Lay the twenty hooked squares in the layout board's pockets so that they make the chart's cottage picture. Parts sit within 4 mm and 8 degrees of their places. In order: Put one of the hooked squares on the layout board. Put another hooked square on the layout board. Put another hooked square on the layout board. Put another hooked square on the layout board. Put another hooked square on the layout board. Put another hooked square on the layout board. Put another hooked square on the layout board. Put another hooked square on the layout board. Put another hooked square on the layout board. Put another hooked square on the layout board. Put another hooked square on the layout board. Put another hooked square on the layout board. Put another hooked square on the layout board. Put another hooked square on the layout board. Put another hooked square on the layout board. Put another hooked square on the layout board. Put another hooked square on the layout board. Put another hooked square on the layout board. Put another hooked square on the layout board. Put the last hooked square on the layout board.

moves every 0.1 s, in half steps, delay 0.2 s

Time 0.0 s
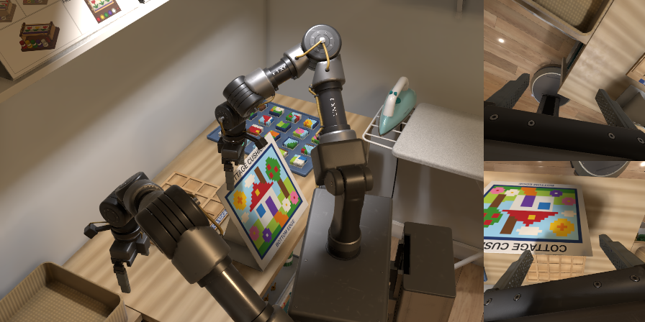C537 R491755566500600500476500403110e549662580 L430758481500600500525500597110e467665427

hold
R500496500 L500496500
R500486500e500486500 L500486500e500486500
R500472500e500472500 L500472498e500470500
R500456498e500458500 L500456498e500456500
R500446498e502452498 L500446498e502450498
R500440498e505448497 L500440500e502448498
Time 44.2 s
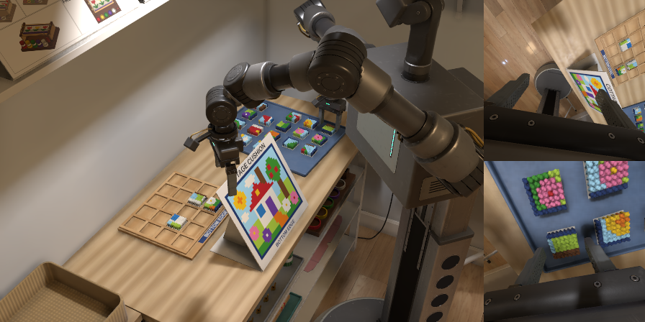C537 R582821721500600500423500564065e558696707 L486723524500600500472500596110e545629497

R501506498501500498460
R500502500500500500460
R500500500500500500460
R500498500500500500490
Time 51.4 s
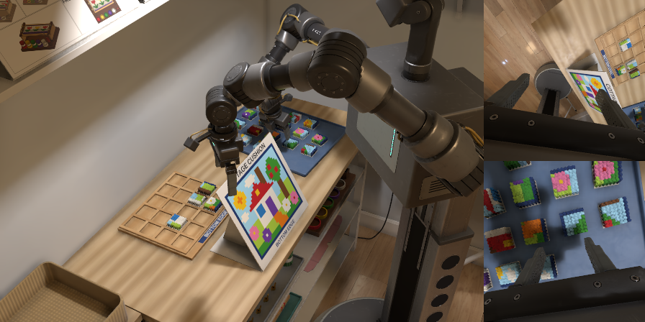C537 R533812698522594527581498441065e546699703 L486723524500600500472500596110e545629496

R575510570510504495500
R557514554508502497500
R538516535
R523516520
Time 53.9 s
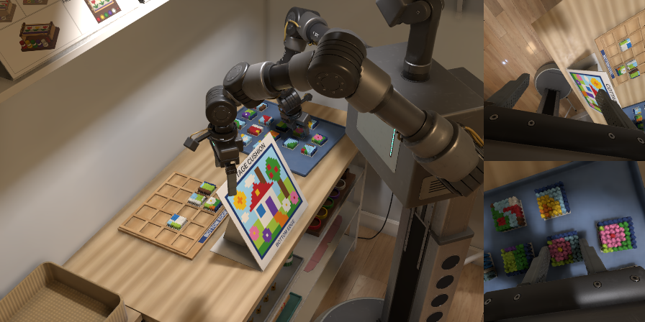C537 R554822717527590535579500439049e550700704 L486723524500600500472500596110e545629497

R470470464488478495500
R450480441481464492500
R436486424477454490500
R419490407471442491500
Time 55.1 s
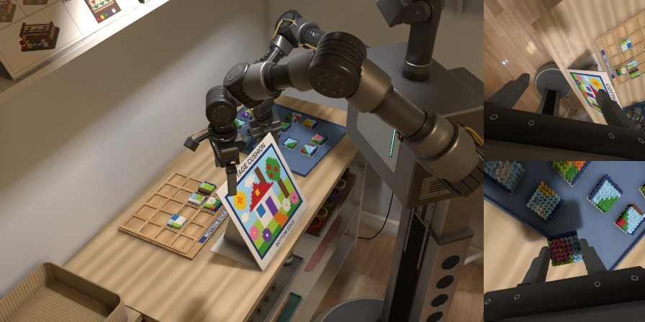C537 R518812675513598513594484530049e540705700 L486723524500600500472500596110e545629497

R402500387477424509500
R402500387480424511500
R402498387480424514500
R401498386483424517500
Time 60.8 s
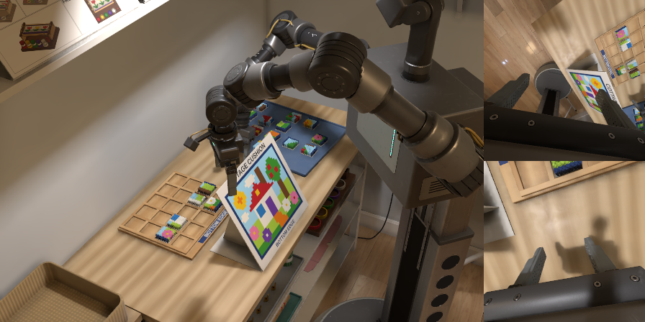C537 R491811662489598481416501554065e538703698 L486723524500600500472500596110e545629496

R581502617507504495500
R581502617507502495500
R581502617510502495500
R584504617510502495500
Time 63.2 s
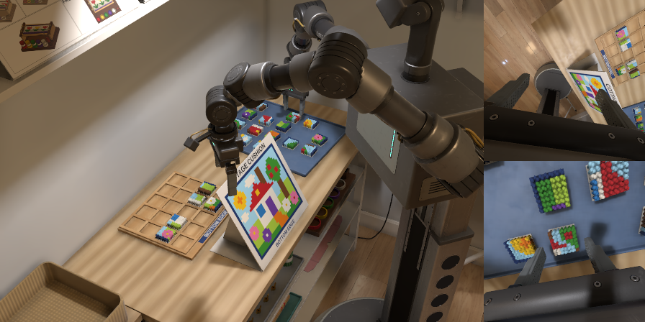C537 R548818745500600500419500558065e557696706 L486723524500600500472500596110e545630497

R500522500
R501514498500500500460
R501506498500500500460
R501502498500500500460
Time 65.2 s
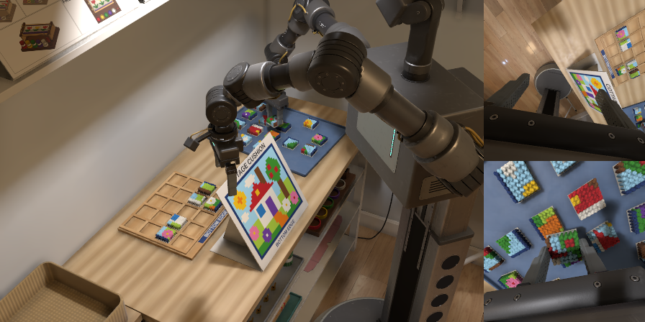C537 R525812719500600500441500581049e557689706 L486723524500600500472500596110e545629497

R406496395500536500500
R406498395500536500500
R407498396500536500500
R406498395500536500500
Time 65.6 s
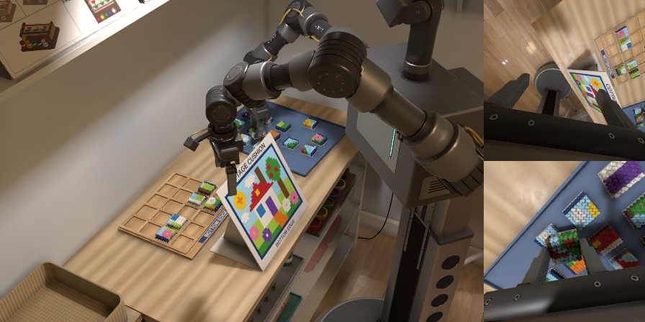C537 R507812699500600500463500593049e550695704 L486723524500600500472500596110e545629497

R406500395500536500500
R406500395500536500500e417548447
R407502396500536500500e413542438
R406500398500536500500
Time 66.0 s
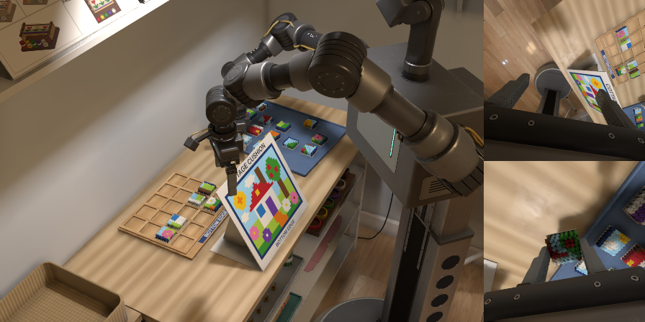C537 R488811679500600500486500599049e537705698 L486723524500600500472500596110e545629497

R407502394500536500500
R407502396502536501500
R408504395502536501500
R407504396502536501500
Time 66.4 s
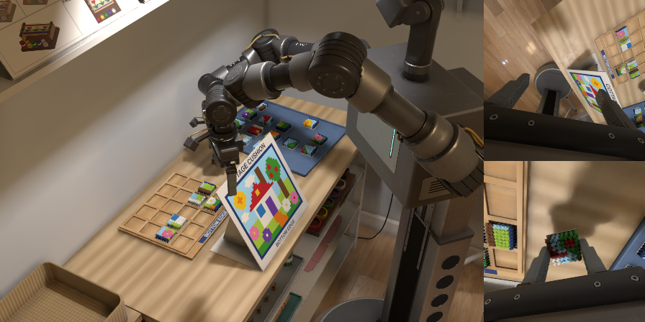C537 R470812659500600499511501599049e521713685 L486723524500600500472500596110e545629497

R410506399500534500500
R416508407500532500500
R429508420502528501500
R441510434502522501500
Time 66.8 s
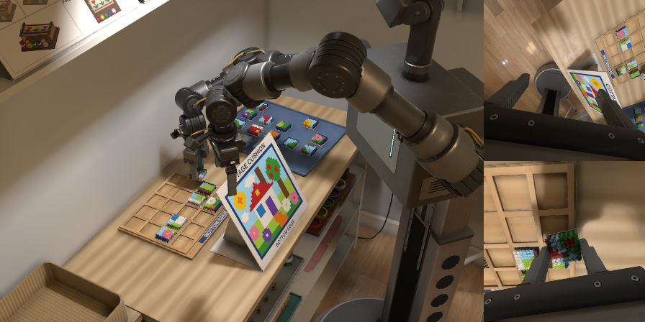C537 R453813639500600499534501594049e505719665 L486723524500600500472500596110e545629497

R457512452502516501500
R471512470502512501500
R485508484
hold
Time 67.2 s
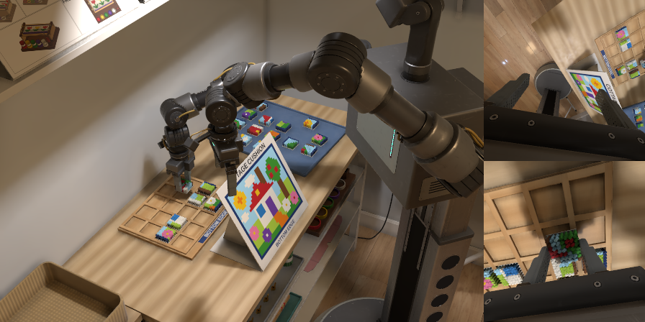C537 R442815627500600500547500588049e496722644 L486723524500600500472500596110e545629497

hold
hold
hold
R500500500
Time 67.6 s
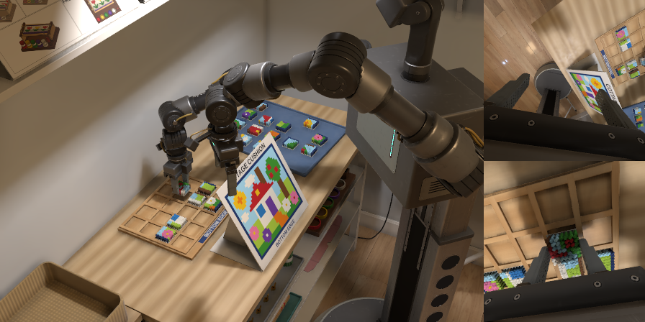C537 R441816626500600500549500587049e494722639 L486723524500600500472500596110e545629497

R500502500
R501516498
R501530498
R501534498
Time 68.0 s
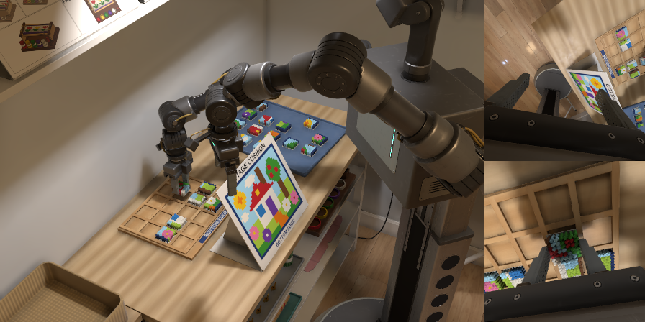C537 R441816626500600500549500587049e494722639 L486723524500600500472500596110e545629497

R498524499
R498516499
R500512497500500500510
R501506498500500500504
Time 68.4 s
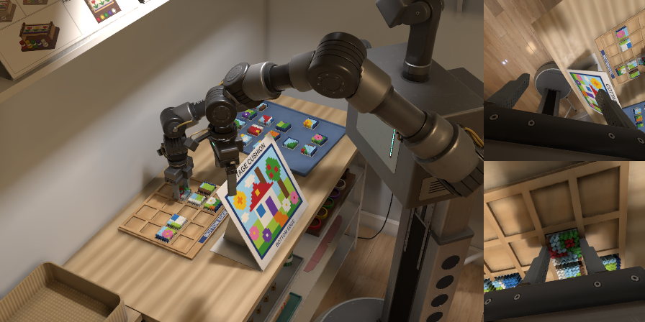C537 R441822626500600500549500587049e494725635 L486723524500600500472500596110e545629497

hold
hold
hold
hold
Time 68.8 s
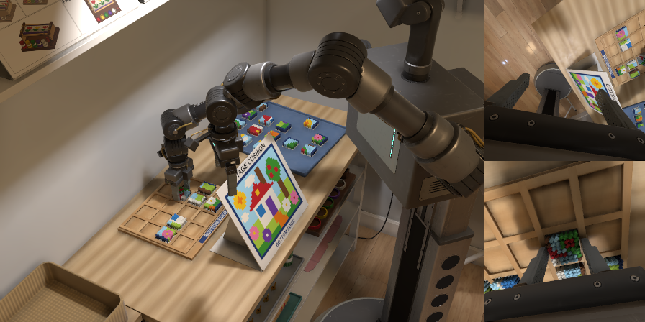C537 R441823626500600500549500587053e494726633 L486723524500600500472500596110e545629497

hold
R500492500
R500484500
R499468502
R503458503
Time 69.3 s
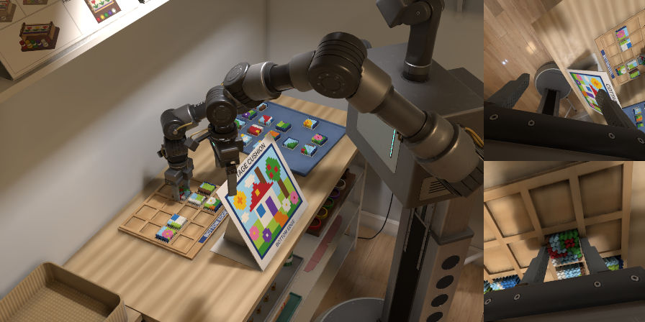C537 R441823626500600500549500587053e494726633 L486723524500600500472500596110e545629497

R519458511
R540470524498502499512
R567482539
R583486550498504499500
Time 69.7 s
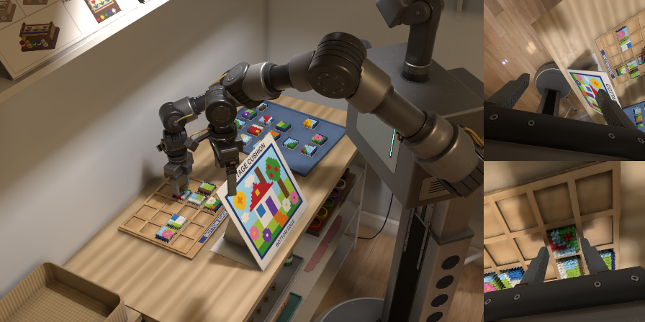C537 R442816626500600500549500587053e495722641 L486723524500600500472500596110e545629497

R604490563500504500500
R616490571500506500500
R626494574498506499500
R628494575498506499500
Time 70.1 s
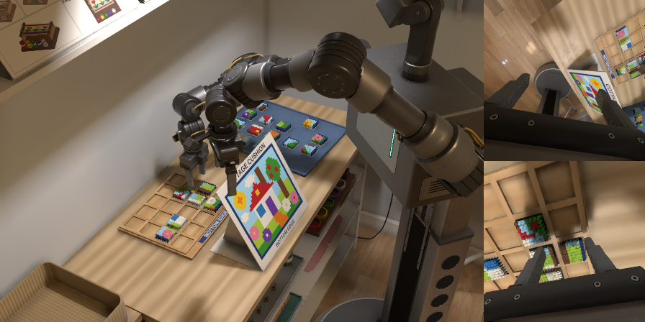C537 R457813636500600500551500586065e505722663 L486723524500600500472500596110e545629497

R626496574498504499500
R626498574498504499500
R628500575498506499500
R626500574498506499500
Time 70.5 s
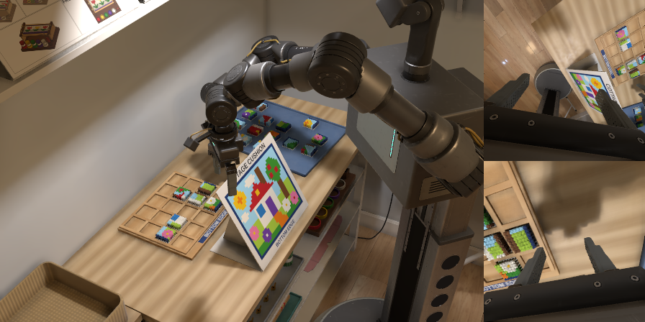C537 R480811650499600500554500584065e523717685 L486723524500600500472500596110e545629497

R626500574498506499500
R623500574498504499500
R625502576498506499500
R623502574
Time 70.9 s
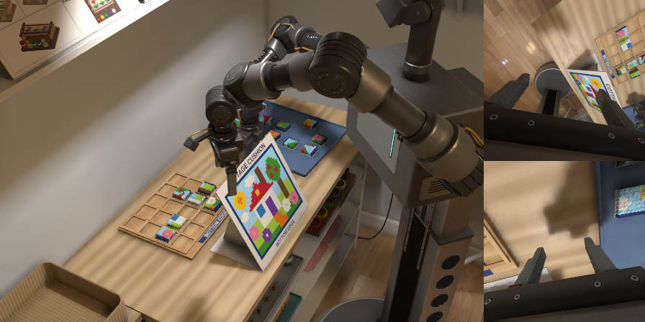C537 R504811664499600500557500582065e540706699 L486723524500600500472500596110e545629497

R626502574500506500500
R623502574500506500500e548432515
R625504576500506500500e542444510
R620506572500504500500
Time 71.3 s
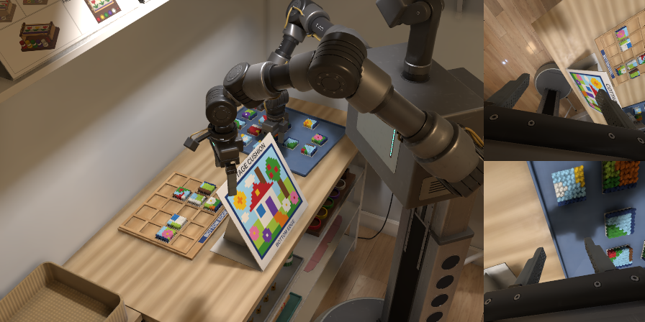C537 R528812679500600500559500580065e553691705 L486723524500600500472500596110e545629497

R619508570500504500500
R609508567500504500500
R595512558500504500500
R579514547500504500500
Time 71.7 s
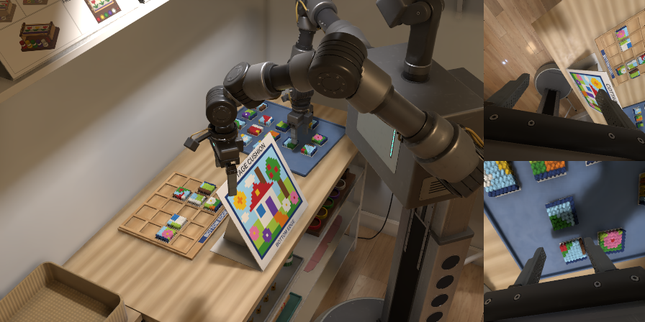C537 R552813693500600500562500578065e559682707 L486723524500600500472500596110e545629497

R556516533
R536516523
R519512511
hold
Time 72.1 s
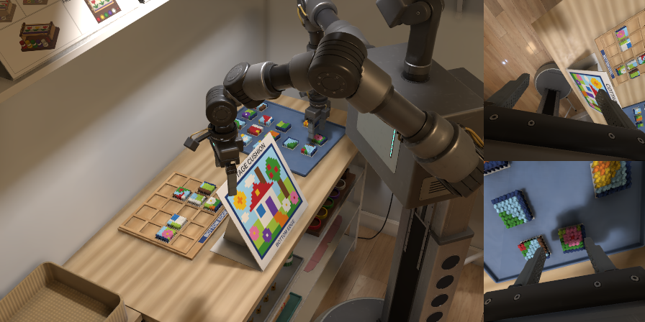C537 R569816703500600500564500577065e559685707 L486723524500600500472500596110e545629497

hold
hold
R500512500500502500500
R499526502
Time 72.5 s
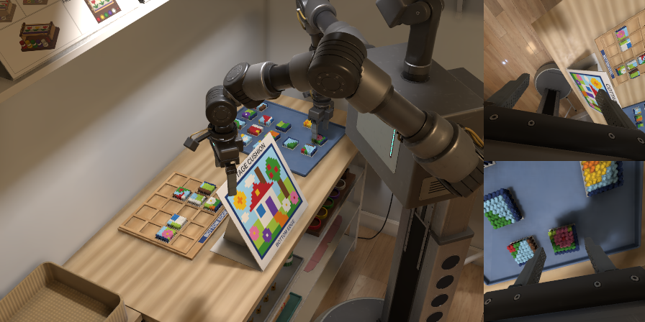C537 R571817704500600500564500577065e559686707 L486723524500600500472500596110e545629497

R500534500500502500500
R500530500
R500520500
R500514500500500500460
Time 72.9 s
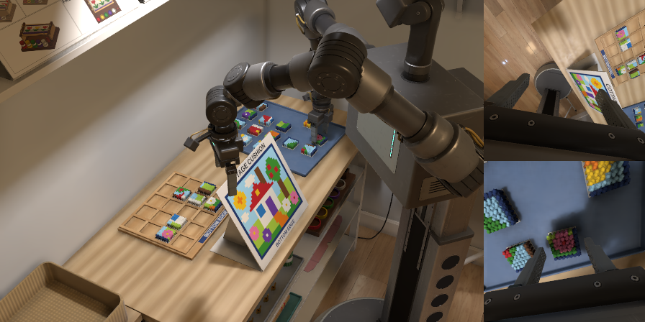C537 R571822704500600500565500576065e557690707 L486723524500600500472500596110e545629497

R500506500500500500460
R501502498500500500460
R501500498500500500460
R501500498500500500490
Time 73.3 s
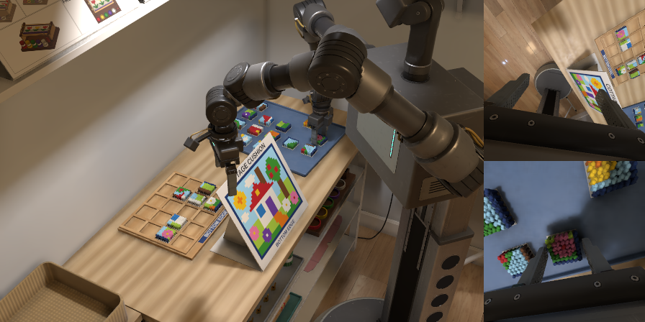C537 R571825704500600500565500576051e557693706 L486723524500600500472500596110e545629497

R500500500500500500490
R500498500500500500490
R500492500
R500484500
R500468500
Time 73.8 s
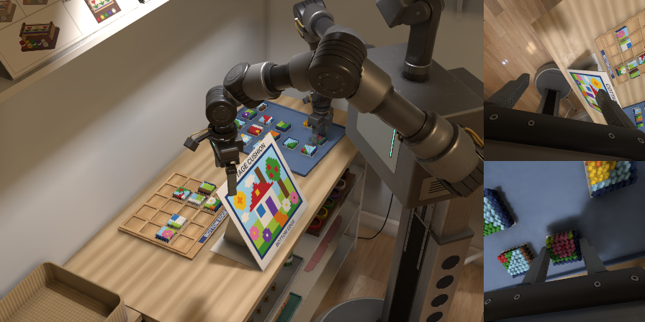C537 R571825704500600500565500576049e557693706 L486723524500600500472500596110e545629497

R497456497
R479456490
R460466479500498500500
R434478467500496500500
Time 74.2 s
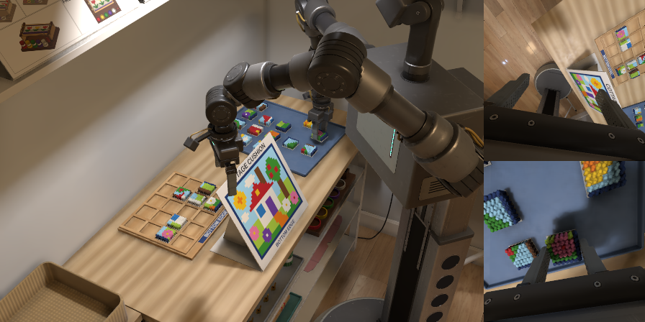C537 R570818704500600500565500576049e558688707 L486723524500600500472500596110e545629497

R414484453500496500500
R393486440500496500500
R381488430500494500500
R376490423500494500500
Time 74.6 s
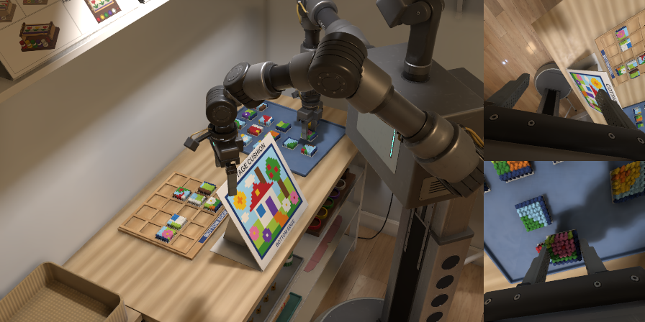C537 R557814697500600500563500577049e559682707 L486723524500600500472500596110e545629497

R376494417500494500500
R377494416500494500500
R381496414501492498500
R384498411501492498500
